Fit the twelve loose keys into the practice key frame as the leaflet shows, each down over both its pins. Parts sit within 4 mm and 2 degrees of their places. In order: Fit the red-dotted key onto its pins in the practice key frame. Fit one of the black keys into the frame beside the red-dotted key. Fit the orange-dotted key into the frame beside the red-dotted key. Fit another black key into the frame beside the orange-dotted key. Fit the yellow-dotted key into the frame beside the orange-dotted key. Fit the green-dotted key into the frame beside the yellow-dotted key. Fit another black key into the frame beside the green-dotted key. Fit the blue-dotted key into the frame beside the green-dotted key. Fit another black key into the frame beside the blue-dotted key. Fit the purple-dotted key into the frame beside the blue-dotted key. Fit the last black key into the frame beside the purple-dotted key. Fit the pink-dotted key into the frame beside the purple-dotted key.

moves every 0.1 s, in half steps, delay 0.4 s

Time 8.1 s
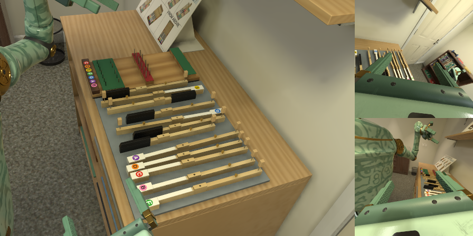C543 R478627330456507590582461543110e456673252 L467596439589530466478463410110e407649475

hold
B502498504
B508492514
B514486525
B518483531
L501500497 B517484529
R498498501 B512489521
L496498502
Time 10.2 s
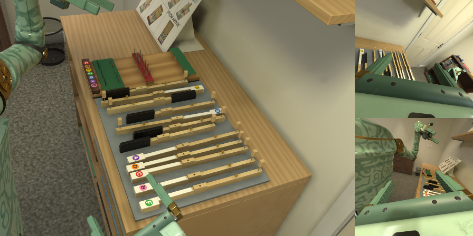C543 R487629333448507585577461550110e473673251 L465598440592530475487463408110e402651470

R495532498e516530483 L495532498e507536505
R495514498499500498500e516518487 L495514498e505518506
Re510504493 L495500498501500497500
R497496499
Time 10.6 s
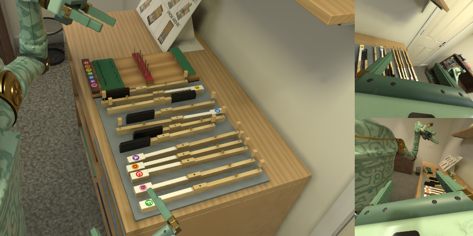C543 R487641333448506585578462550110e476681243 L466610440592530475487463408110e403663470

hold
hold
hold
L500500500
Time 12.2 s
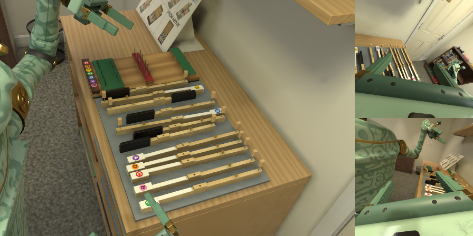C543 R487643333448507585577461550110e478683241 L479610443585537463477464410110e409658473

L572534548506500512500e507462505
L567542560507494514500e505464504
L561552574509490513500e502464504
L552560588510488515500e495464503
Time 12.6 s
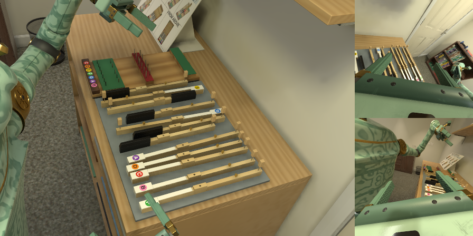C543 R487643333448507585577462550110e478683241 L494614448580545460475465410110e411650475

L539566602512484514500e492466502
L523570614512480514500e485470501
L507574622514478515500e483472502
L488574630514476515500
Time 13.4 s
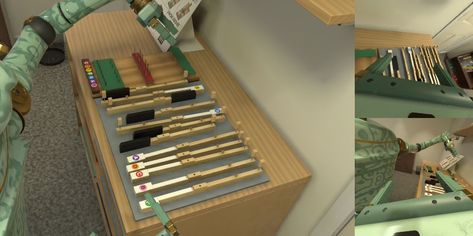C543 R487643333448507585577461550110e478682241 L510639488574565483499476403110e408636476

L422552610514476513500e474486498
L422546598514478513500e476494497
L424540584511482512500
L430534570508484512500
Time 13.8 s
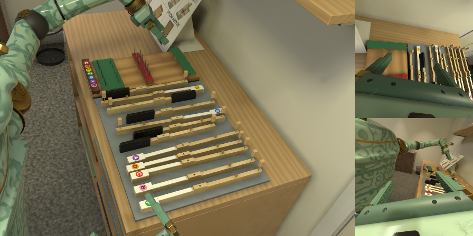C543 R487643333448507585577462550110e478683241 L498654515567574503519487403110e403632475

L440528553507488510500
L455518539506490508500
L469510523505494504500e494500501
L485504510e496506500
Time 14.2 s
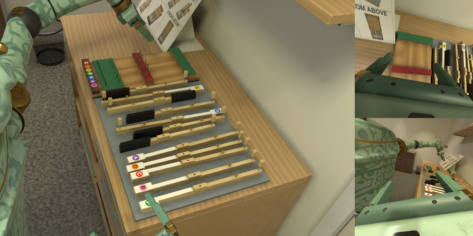C543 R487643333448507585577461550110e478683241 L483663534560578517533496406110e399631474

hold
hold
hold
hold
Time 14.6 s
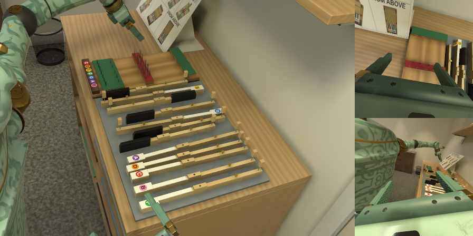C543 R487643333448507585577462550110e478683241 L476665539556580522537500407110e397630474

hold
hold
L499498498
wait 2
L509500478500500500460
L518504452500500500460
L528506427500500500460
L533508411500500500460
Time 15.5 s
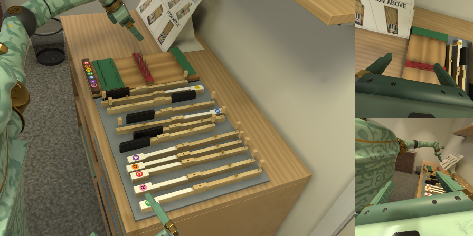C543 R487643333448507585577462550110e478683241 L476665539556580522537500407110e397630474

L537510402500500500463
L538512399
L541510400499502498500
L541510400
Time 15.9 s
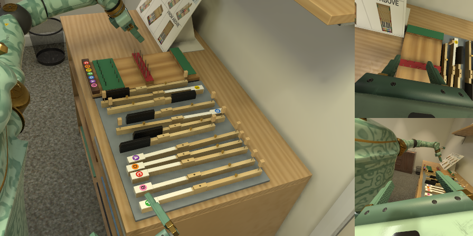C543 R487643333448507585577462550110e478683241 L481666528556580523537500407038e392627473

L539510401e511508503
L540506398e517514507
L540506398e530518509
L539504401
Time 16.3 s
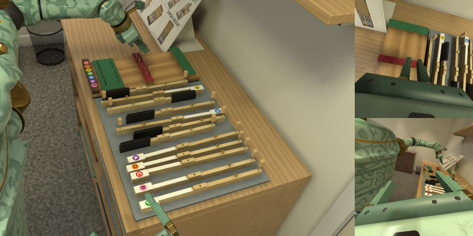C543 R487643333448507585577462550110e478683241 L489669508556580523537501407016e390625472

L539506401
L541504400
L539506401
L539506401499502498500
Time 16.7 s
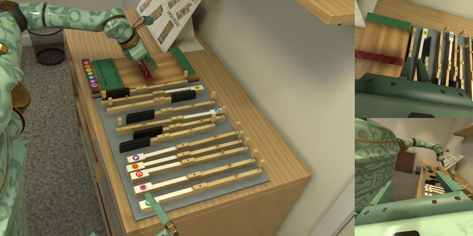C543 R487643333448507585577461550110e478682241 L496671489556580523537501407016e393627473

L539506401
L541504400
L540504398
L540504398
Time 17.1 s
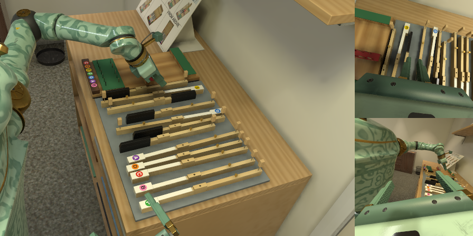C543 R487643333448507585577462550110e478683241 L505672466556580523537501407016e408637476

L539504401e603530469
L539506401e596506468
L538506399500502500500e593480466
L538508399e589464463
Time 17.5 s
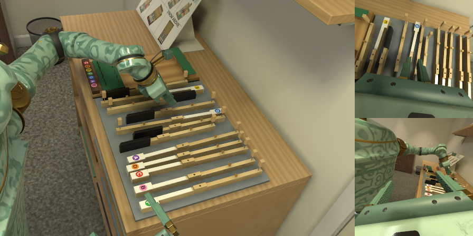C543 R487643333448507585577462550110e478683241 L513674445556580522536500407016e428650473

L536516405e583462460
L533526416e571470459
L521536444e545484470
L508540471e520496485
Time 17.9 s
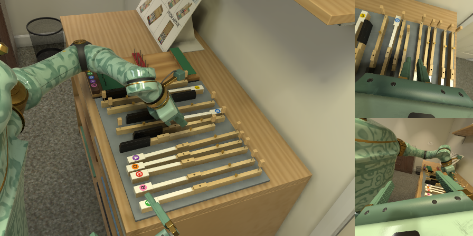C543 R487643333448507585577462550110e478683241 L522675425556580522536500407016e448647465

L500528491e504502495
hold
hold
hold
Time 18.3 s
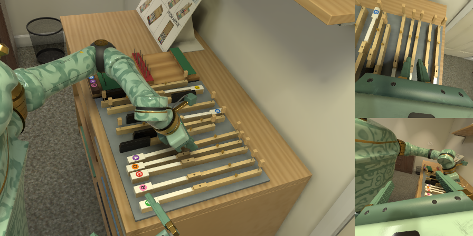C543 R487643333448507585577462550110e478683241 L528681410556580522536501407016e459643458

hold
hold
hold
hold
hold
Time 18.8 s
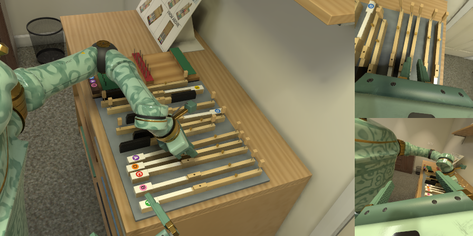C543 R487643333448507585577462550110e478683241 L528684409556580522536500407016e459643458

L497508504
L498516505498498501500
L498522505
L497522504
L496520502497500499500
L496520502
L498520501500500500500
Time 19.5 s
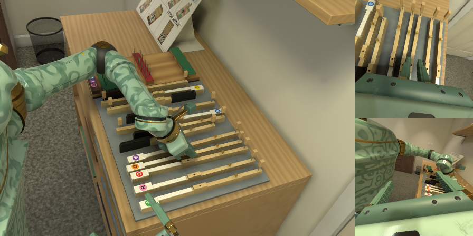C543 R487643333448507585577462550110e478683241 L528687410555580522537500407016e458645459

L498520501
L500518500
L498516501
L498510501
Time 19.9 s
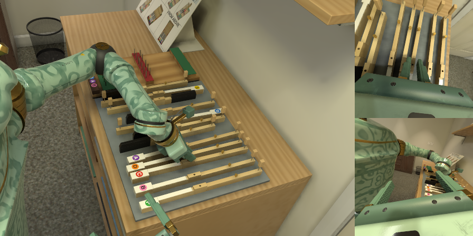C543 R487643333448507585577462550110e478683241 L527691411556580521537499407016e457645459

hold
hold
L499498498500500500484
hold
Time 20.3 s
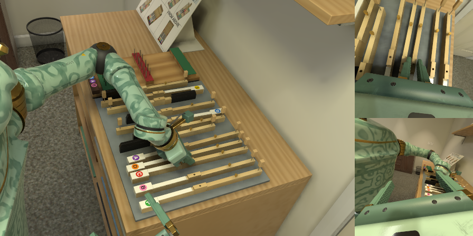C543 R487643333448507585577462550110e478683241 L527695411555580521537499407016e457645459

hold
hold
hold
hold
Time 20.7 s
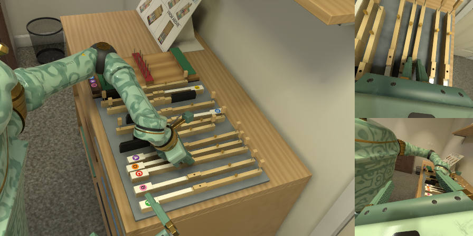C543 R487643333448507585577462550110e478683241 L527695411555580521537499407011e458645459

L500474500e501480502
L498444501
L499414503
L496402509
L485408532
L473426561
L465456585
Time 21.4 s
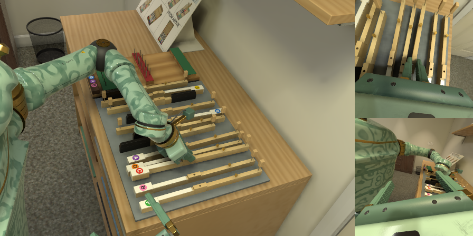C543 R487643333448507585577462550110e478683241 L527688411555581521537499407011e457639460

L461482599502498499500
L458496602
L457498603
L457498603
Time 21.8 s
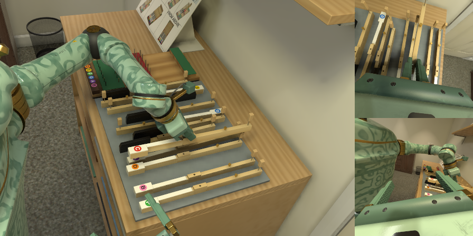C543 R487643333448507585577462550110e478683241 L524671419556581521536499407011e447633466

L457500603
L458500602502498499500
L457500603
L456502602
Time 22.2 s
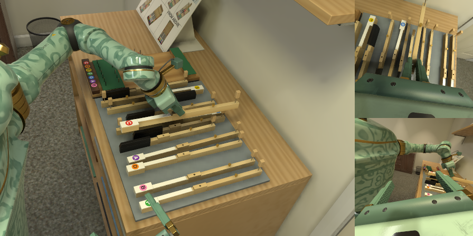C543 R487643333448507585577462550110e478683241 L515670441556580521537499407011e426636474

L456500602
L456500602
L457500603500498500500
L457500603e452508493
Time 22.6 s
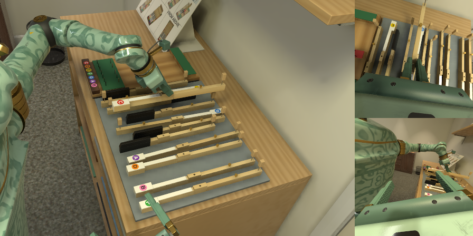C543 R487643333448507585577462550110e478683241 L508670460556580522537499407011e411637476

L457500601502498499500e460510492
L457500601e470508493
L456500602502498499500
L457498603
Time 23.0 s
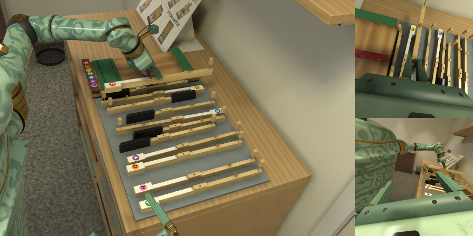C543 R487643333448507585577461550110e478683241 L498670484556580522537499407011e395638474

L457500603
L456500602
L457500601
L457502601e518504504
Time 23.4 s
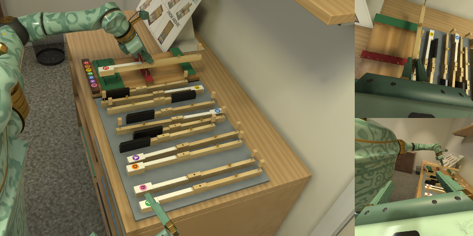C543 R487643333448507585577461550110e478683241 L490671502557580522538499407011e390639473

L461506594
L470516572
L479522547
L489516522
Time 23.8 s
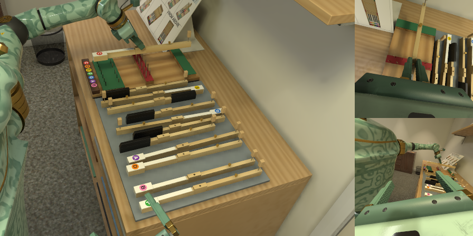C543 R487643333448507585577462550110e478683241 L480671526557579522538499407011e392638473

L496504506
hold
hold
hold
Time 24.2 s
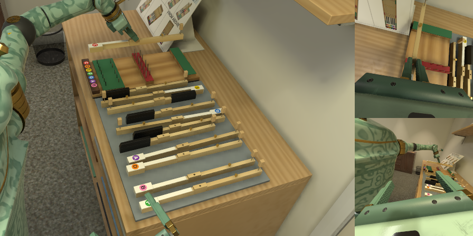C543 R487643333448507585577462550110e478683241 L475674539557579522538499407011e395638474

hold
L501498497
hold
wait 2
L499502498
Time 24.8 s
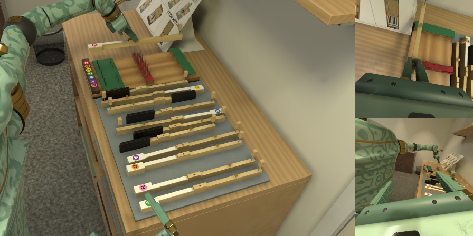C543 R487643333448507585577462550110e478683241 L475675540557579523538499408011e396638474

L501506497
L503508496499500498500
L503508496
L501506497
L499504498
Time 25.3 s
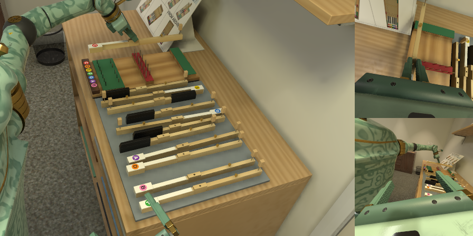C543 R487643333448507585577462550110e478683241 L475675540557579523538499408011e395639474

L500506500
L500508500
L499508498
L499508498
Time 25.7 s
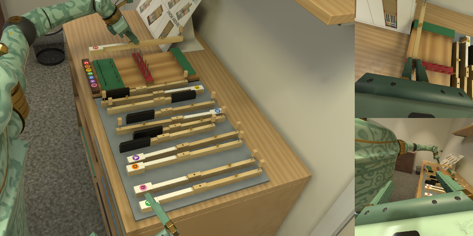C543 R487643333448507585577462550110e478683241 L476677540557579522538498408011e395639474

L497508499
L500510500
L500510500
L500510500
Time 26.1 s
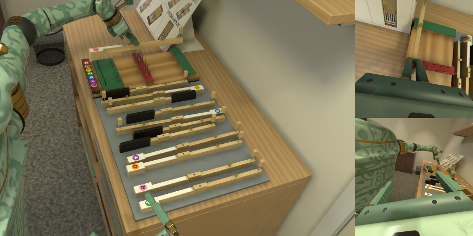C543 R487643333448507585577462550110e478683241 L476679540557579522538498408011e395639474

L497508499
L497508499
L499508498500500500500
L500510500
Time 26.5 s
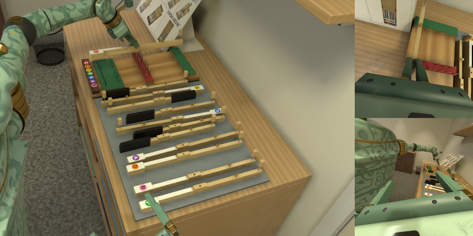C543 R487643333448507585577462550110e478683241 L476682540557579522538498408011e395639474

L500508500499500503500
L500508500
L499508498
L497510499
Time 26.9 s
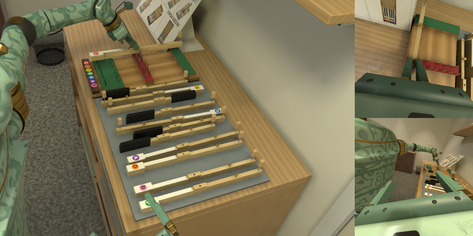C543 R487643333448507585577462550110e478683241 L476684540557579522538498408011e395639474

hold
hold
hold
L500500500500500500510
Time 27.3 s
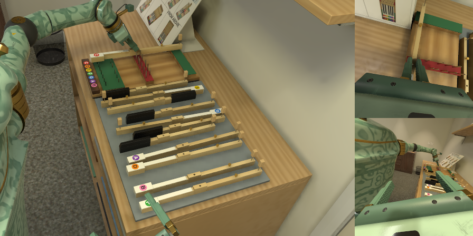C543 R487643333448507585577462550110e478683241 L476686540556580522538498408011e396639474

L500500500500500500507
hold
hold
hold
